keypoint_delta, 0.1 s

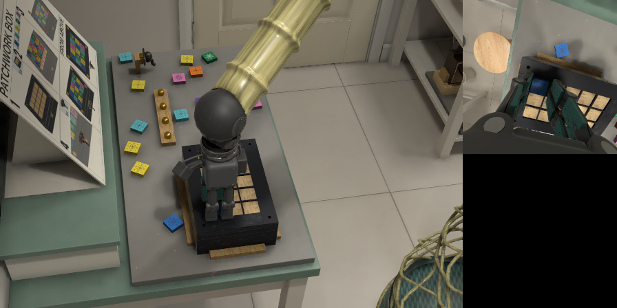R 7 997 790, 0 100 0, -18 0 98, 37. Camera 1916, 3 74 68, 100 -3 0

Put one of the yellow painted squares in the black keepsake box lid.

R500497500501500492498500508
